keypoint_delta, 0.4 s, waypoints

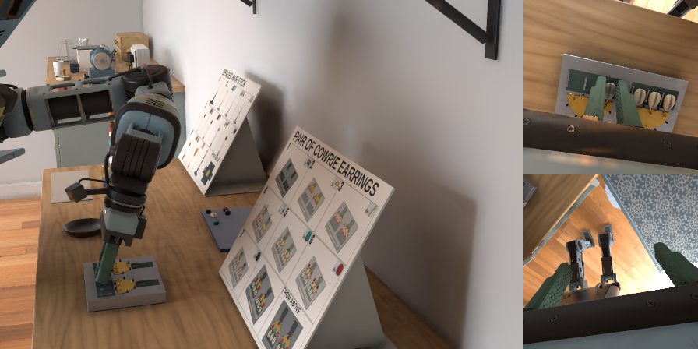R -459 278 1005, 0 100 0, -25 0 -97, 110. L -279 490 1209, -32 94 -9, -25 0 97, 15. Base. Camera 530, 0 26 97, 100 2 0

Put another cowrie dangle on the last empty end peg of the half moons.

L500497500497500514504500486 B500500500
